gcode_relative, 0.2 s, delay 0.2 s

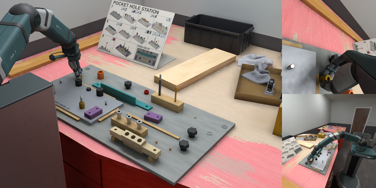R 398 -629 38, -24 -6 -97, 73 -68 -13, 13, tips 15 34 124, 24 60 125, 7 64 125. Base. Camera -740 291 779, 55 -67 -50, -77 -64 1

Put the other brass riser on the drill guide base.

G91 G1 X0.1 Y0.0 Z6.0 A0.0 B0.0 C0.0 S0.5
M100 (thumb) 0.8 1.6 -1.1
